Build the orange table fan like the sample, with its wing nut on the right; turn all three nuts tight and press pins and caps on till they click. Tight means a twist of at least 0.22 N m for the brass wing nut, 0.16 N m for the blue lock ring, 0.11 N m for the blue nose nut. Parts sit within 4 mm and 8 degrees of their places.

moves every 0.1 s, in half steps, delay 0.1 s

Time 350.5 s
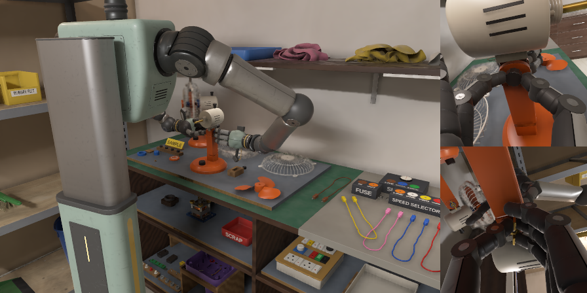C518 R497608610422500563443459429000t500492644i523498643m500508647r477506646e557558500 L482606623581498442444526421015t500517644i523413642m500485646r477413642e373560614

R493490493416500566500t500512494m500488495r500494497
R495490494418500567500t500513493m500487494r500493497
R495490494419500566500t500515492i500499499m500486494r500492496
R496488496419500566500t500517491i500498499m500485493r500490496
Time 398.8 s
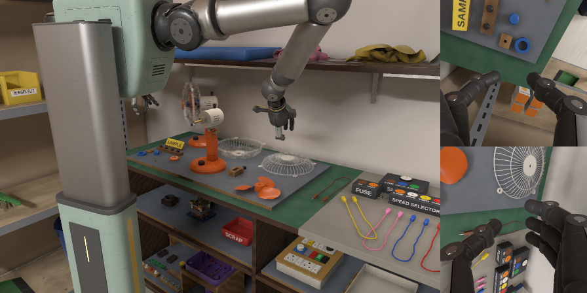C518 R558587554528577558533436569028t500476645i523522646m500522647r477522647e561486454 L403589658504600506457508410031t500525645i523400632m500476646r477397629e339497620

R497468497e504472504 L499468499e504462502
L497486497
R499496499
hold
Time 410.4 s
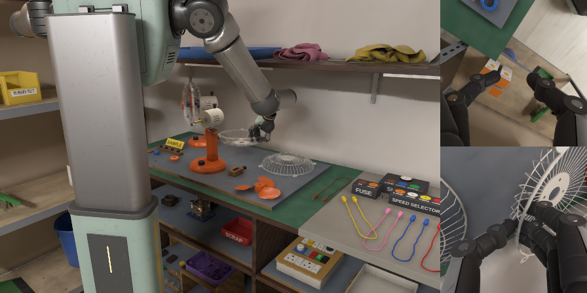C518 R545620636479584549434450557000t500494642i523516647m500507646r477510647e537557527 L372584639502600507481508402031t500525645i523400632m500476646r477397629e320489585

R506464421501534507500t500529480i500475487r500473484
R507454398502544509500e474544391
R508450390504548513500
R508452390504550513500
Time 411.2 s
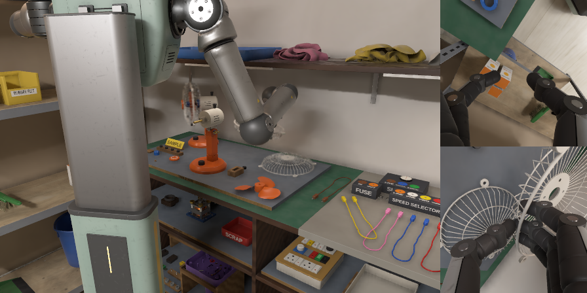C518 R548603598500580560485441579000t500494642i523516647m500507646r477510647e525568486 L372584639502600507481508402031t500525645i523400632m500476646r477397629e320489585

R505462414511536512500e447500427
R504472436508526509500
R501486469504514504500
R502496490t500528482m500478488r500473484
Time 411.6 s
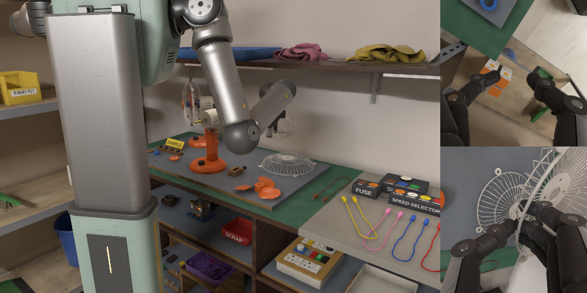C518 R549595580511577563512436576000t500494642i523516647m500507646r477510647e514568470 L371584638502600507481508402031t500525645i523400632m500476646r477397629e321489585

hold
hold
hold
hold
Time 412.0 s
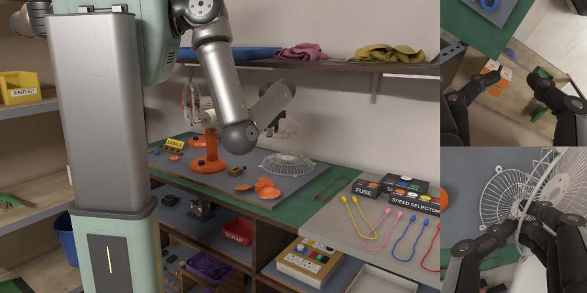C518 R549595579511577563514436575000t500494642i523516647m500507646r477510647e513568469 L372584639502600507481507402031t500525645i523400632m500476646r477397629e321489585

B499501497
B497503487
B494507472
Rt500527483i500473485r500472483 B491511457
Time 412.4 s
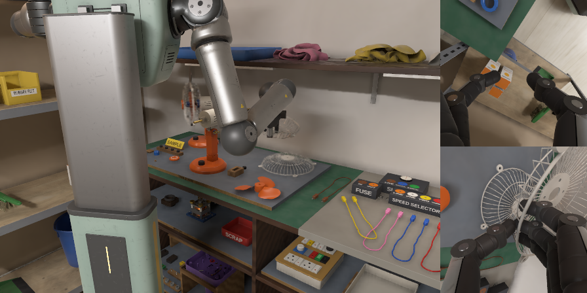C518 R551595575513577563516436575000t500494642i523516647m500507646r477510647e511568465 L375584640503600507479508403031t500525645i523400632m500476646r477397629e323489589

B488514445
B486516436
B484517430
B484518427
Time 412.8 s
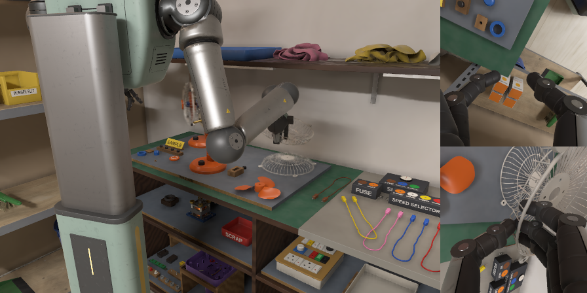C518 R556595553522577560526436572000t500494642i523515647m500507646r477510647e501568452 L391584643504600507465508407031t500525645i523400632m500476646r477397629e331489599

R500498500 B484518427
B485518430
B487516438
Rt500527484i500473484 B489513447
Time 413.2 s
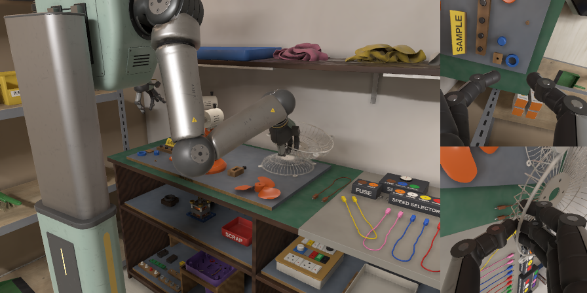C518 R557595517536577554543436564000t500494642i523515647m500507646r477510647e478568429 L418583643505600506444508418031t500525645i523400632m500476646r477397629e352489615

B491510458
B494507472
B497503487
hold
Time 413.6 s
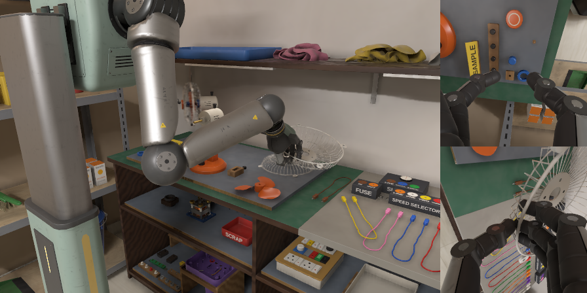C518 R554595501541577549549436559000t500494642i523515646m500507646r477510647e469568424 L430584641506600505435508424031t500525645i523400632m500476646r477397629e359489620

hold
hold
Rt500527484r500471482
hold
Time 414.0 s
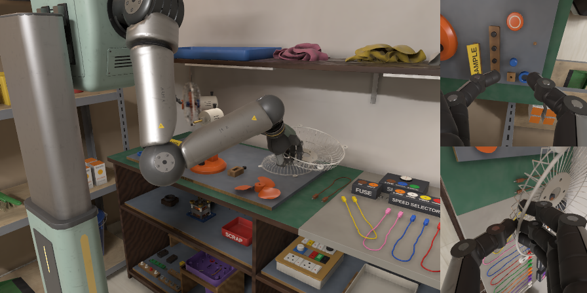C518 R555595500541577549549436558000t500494642i523515646m500507646r477510647e469568423 L431584641506600505435507424031t500525645i523400632m500476646r477397629e360489620

hold
hold
hold
R480494510502492493500
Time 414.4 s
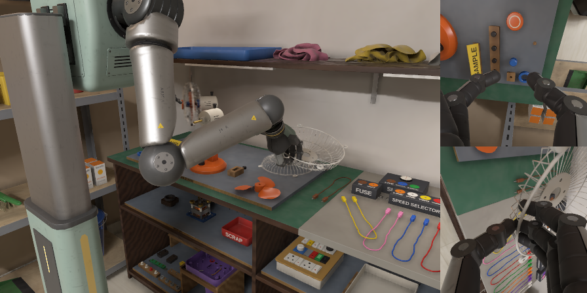C518 R554595500542577549549436558000t500494642i523515646m500507646r477510647e469568423 L431584641506600505435508424031t500525645i523400632m500476646r477397629e360489620

R454490523503484486500
R426486538505476479500
R406482548505468473500
R397480556507466469500e367486529
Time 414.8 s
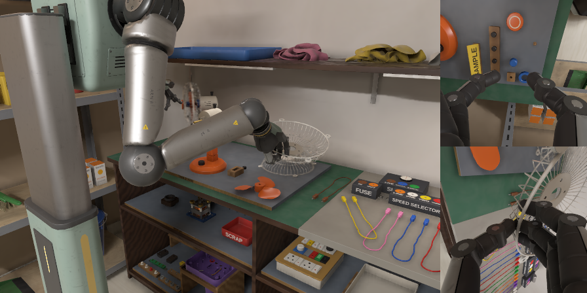C518 R540592508542570558529429564000t500494642i523515646m500507646r477510647e451568425 L431584640506600505435508424031t500525645i523400632m500476646r477397629e360489620

R400482556507466466500e359478542
R407484555506468465500e376464524
R411484554506466462500i500472483r500471481e407452487
R421486550506466456500e433450469
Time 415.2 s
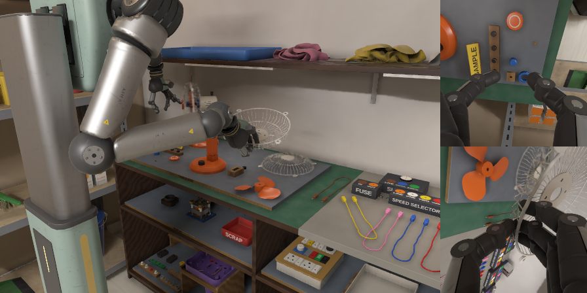C518 R522589520542558569500424565000t500493643i523515646m500507646r477510647e429564430 L430584641506600505435508424031t500525645i523400632m500476646r477397629e360490620

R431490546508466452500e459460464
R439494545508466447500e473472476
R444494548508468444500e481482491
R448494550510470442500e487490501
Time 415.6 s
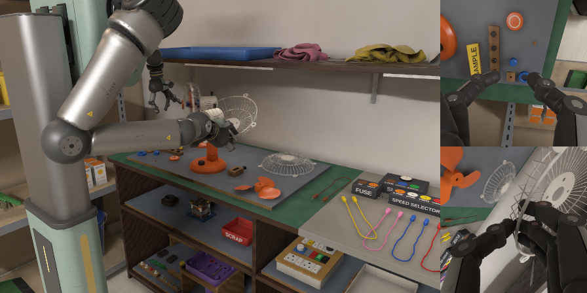C518 R507587531541540582457429556000t500493643i523514646m500506646r477510647e419555424 L430584640506600505435508424031t500525645i523400632m500476646r477397629e360490620

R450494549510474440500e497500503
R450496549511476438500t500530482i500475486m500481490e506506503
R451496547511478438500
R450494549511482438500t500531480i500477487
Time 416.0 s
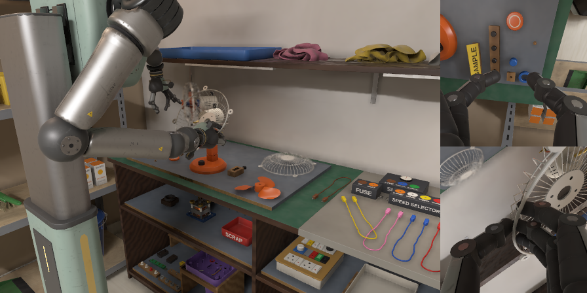C518 R495585544536513592417459538000t500491644i523512644m500505645r477509646e418555424 L430584641506600505435508424031t500525645i523400632m500476646r477397629e360489620

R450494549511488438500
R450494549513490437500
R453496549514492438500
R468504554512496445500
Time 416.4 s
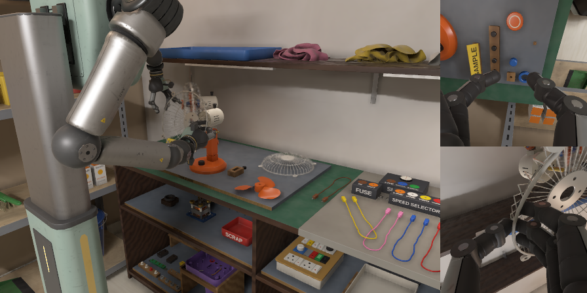C518 R484584556529489595404498529000t500491644i523512644m500505645r477508646e425560427 L430584641506600505435508424031t500525645i523400632m500476646r477397629e360489620

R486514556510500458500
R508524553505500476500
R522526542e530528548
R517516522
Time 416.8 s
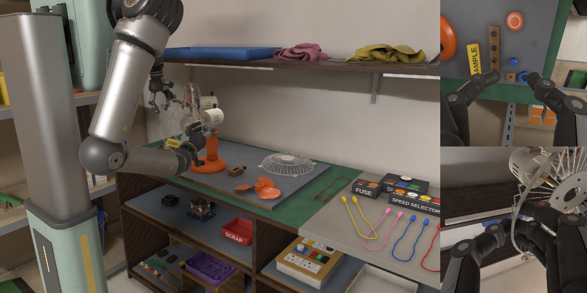C518 R484588566526479594406517530000t500491644i523512644m500505645r477508646e433566434 L430584641506600505435508424031t500525645i523400632m500476646r477397629e360489620

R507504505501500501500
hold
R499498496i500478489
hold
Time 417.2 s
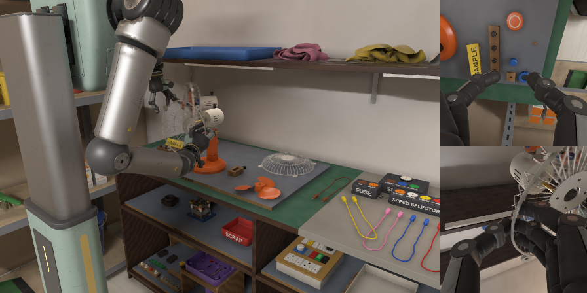C518 R485589568526479594406517530000t500491644i523512644m500505645r477508645e435568438 L430584641506600505435508424031t500525645i523400632m500476646r477397629e360489620

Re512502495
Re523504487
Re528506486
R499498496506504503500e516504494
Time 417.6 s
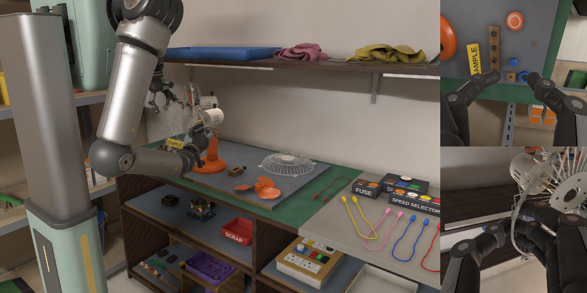C518 R485589568526479594406517530000t500491644i523512644m500505645r477508645e438569435 L430584641506600505435508424031t500525645i523400632m500476646r477397629e360489620

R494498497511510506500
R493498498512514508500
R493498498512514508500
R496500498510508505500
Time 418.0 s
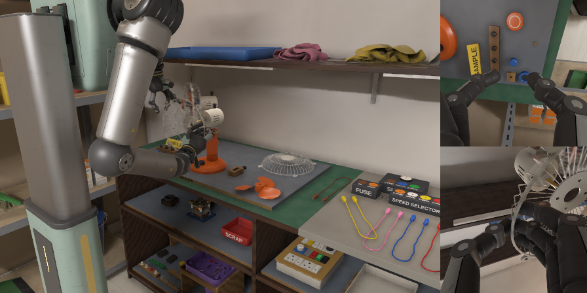C518 R484589568535473590408510539000t500491644i523512644m500505645r477508645e435568438 L430584641506600505435508424031t500525645i523400632m500476646r477397629e360489620

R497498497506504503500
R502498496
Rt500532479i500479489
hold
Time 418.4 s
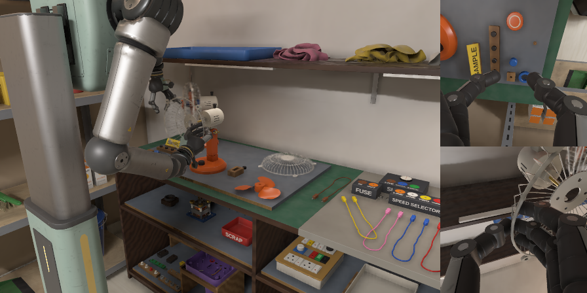C518 R484589568537472589409508541000t500491644i523512644m500505645r477508645e434568439 L430584641506600505435508424031t500525645i523400632m500476646r477397629e360489620

hold
R504498504
R512498513
R522498521501498499500
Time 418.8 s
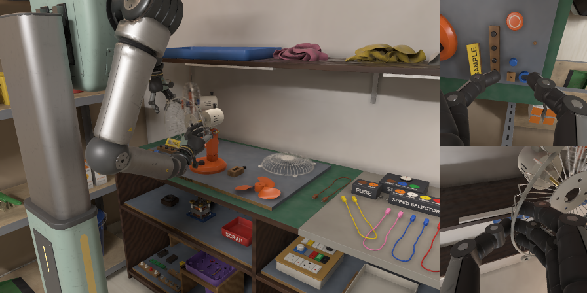C518 R485589569537472589409508540000t500491644i523512644m500505645r477508645e434568440 L430584641506600505435508424031t500525645i523400632m500476646r477397629e360489620

R527498527
R528498531500500500500
R527496532
R522498524
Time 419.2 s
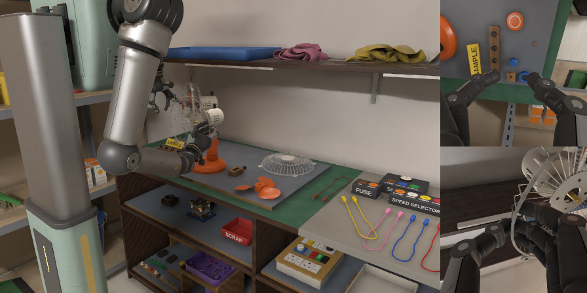C518 R491589577536472589409509540000t500491644i523512644m500505645r477508645e439571447 L431584641506600505435508424031t500525645i523400632m500476646r477397629e360489620

R515498513i500480490
R507498505
hold
R500498497
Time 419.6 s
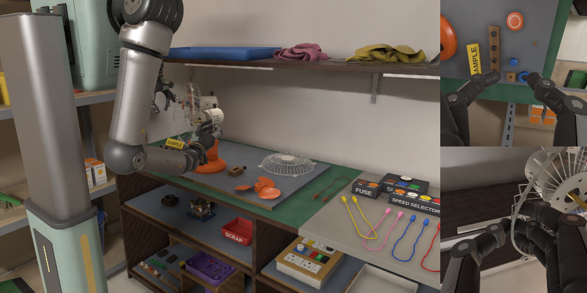C518 R493589579536472589409509540000t500491644i523512644m500505645r477508645e441572449 L430584641506600505435508424031t500525645i523400632m500476646r477397629e360489620

hold
hold
R504498504500500500500
R508498509
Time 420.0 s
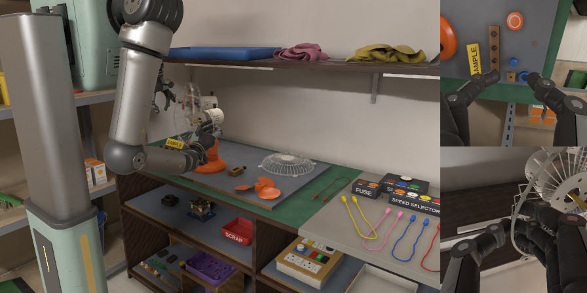C518 R493589579536472589409509540000t500491644i523512644m500505645r477508645e441572449 L430584641506600505435508424031t500525645i523400632m500476646r477397629e360489620

R511498509
R508498506
R506498503
R504498502t500533478i500480491
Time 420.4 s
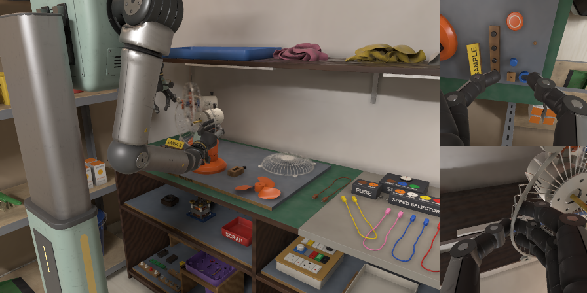C518 R495589581536472589409509540000t500491644i523512644m500505645r477508645e443573451 L430584641506600505435508424031t500525645i523400632m500476646r477397629e360489620

hold
R501498499500502500500
R500498497
hold
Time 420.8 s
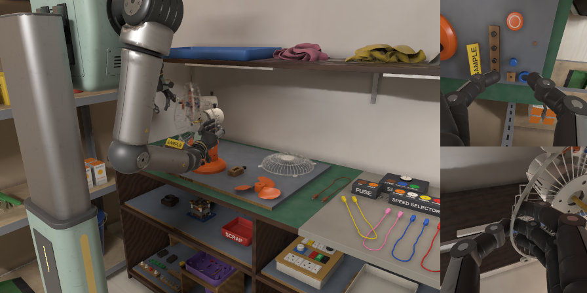C518 R496589582537472589409509541000t500491644i523512644m500505645r477507645e442573452 L430584641506600505435508424031t500525645i523400632m500476646r477397629e360489620

R500498497501500501500
hold
R501498499
R503498500
R504498504
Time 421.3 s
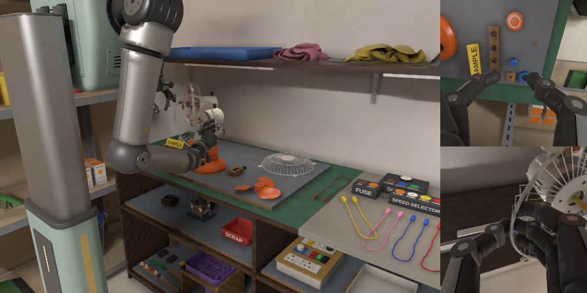C518 R496589582537472589409509540000t500491644i523512644m500505645r477507645e443573452 L430584641506600505435508424031t500525645i523400632m500476646r477397629e360489620

R505498506
R508496506
R510496508
R508498506
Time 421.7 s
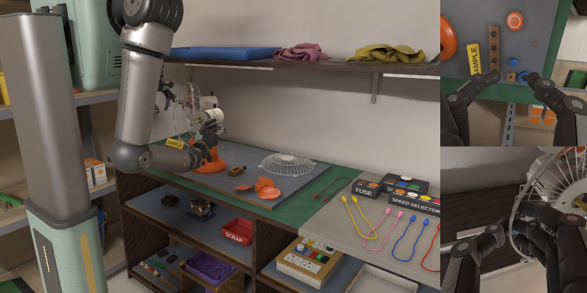C518 R497589584536472589409509540000t500490645i523512644m500504645r477507644e444573453 L430584641506600505435508424031t500525645i523400632m500476646r477397629e360489620

R506498503t500535476i500481491r500475484
R504498502
hold
hold
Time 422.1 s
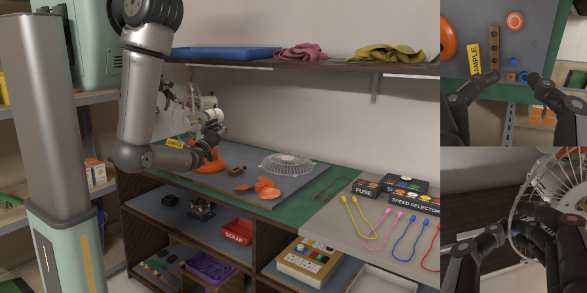C518 R498589584536472589409509540000t500490645i523512644m500504645r477507644e445573454 L430584641506600505435508424031t500525645i523400632m500476646r477397629e360489620

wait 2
Re519504494
Re535506487
Re537506488
Rt500535475i500482492r500476485e529504493
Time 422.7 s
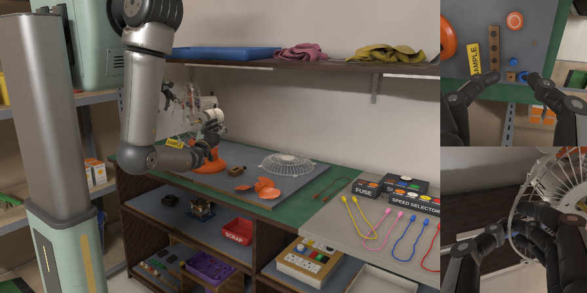C518 R498589585536472589409509540000t500490645i523512644m500504645r477507644e450574451 L430584641506600505435508424031t500525645i523400632m500476646r477397629e360489620

R497498494500506500500
R493496493501510501500e490498501
R486496488500516503500
R485496484500518503500
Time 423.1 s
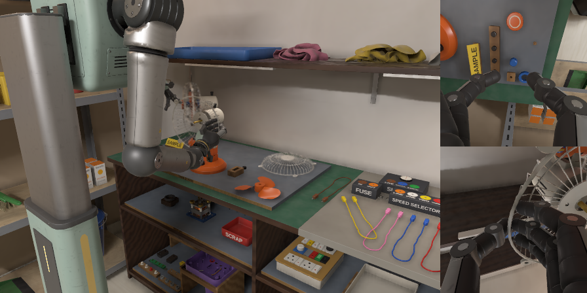C518 R497589584540472587411509544000t500490645i523512644m500504645r477507644e449574451 L430584641506600505435508424031t500525645i523400632m500476646r477397629e360489620

R484498482500520503500
R485498484500518503500
R488498487500514503500
R493498490500510503500e486496505
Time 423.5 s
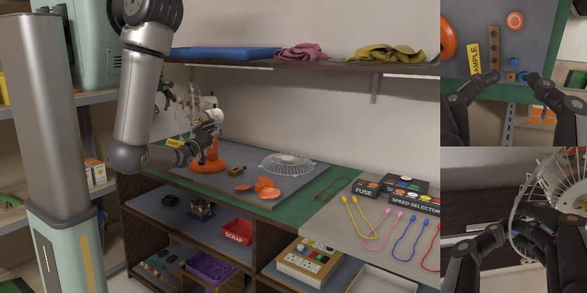C518 R494589581551474582416508554000t500490645i523512644m500504645r477507644e442572451 L430584641506600505435508424031t500525645i523400632m500476646r477397629e360489620

R496498493e497500503
Re500500503
hold
hold
